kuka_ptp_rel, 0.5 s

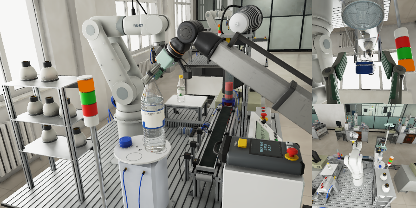R joints 10 122 212 210 0 -78 0, 943 -152 621, 69 -12 -71, 17 99 0, 64. Torso joints 673. Base. Camera 579 697 839, 36 -87 -33, -93 -36 -6

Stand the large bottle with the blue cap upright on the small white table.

PTP_REL {A1 0.03, A2 -0.08, A3 0.2, A4 0.2, A5 0.08, A6 0.12, A7 -0.32}
GRIP(22.9)
